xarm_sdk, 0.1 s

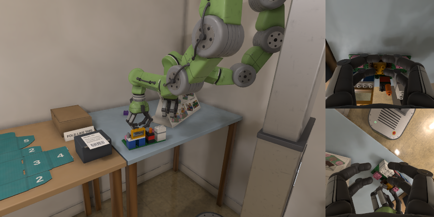R 351 29 126, -1 0 -100, -46 89 0, 32, tips 18 -24 130, 18 24 131, -18 24 131, -18 -24 131. L 473 118 47, 0 -1 -100, -28 -96 0, 3, tips 19 11 128, 18 -7 126, -18 -16 131, -18 16 131. Base. Camera -188 696 467, 62 -71 -34, -74 -67 3
right.set_servo_cartesian([350.8, 29.4, 125.6, 179.9, -0.4, -152.4])
right.set_gripper_position(219)
right.move_thumb(18.2, -24.4, 130.2)
right.move_index(18.4, 24.1, 130.7)
right.move_middle(-18.4, 23.8, 130.5)
right.move_ring(-18.4, -23.8, 130.5)
left.set_servo_cartesian([473.3, 118.2, 46.7, 179.7, -0.1, -16.2])
left.set_gripper_position(19)
left.move_thumb(18.5, 11.3, 127.5)
left.move_index(18.4, -7.4, 126.4)
left.move_middle(-18.4, -16.3, 130.7)
left.move_ring(-18.4, 16.4, 130.8)
base.move(0.0, 0.0, 0.0)

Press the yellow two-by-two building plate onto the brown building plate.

right.set_servo_cartesian([350.9, 29.3, 125.6, 179.9, -0.4, -152.4])
right.set_gripper_position(217)
right.move_thumb(18.2, -24.3, 130.2)
right.move_index(18.4, 24.0, 130.8)
right.move_middle(-18.4, 23.8, 130.3)
right.move_ring(-18.4, -23.8, 130.1)
left.set_servo_cartesian([474.6, 117.1, 44.9, 179.7, -1.5, -16.2])
left.set_gripper_position(17)
left.move_thumb(18.5, 11.1, 127.2)
left.move_index(18.4, -7.2, 126.1)
left.move_middle(-18.4, -6.3, 125.8)
left.move_ring(-18.4, 6.5, 126.0)
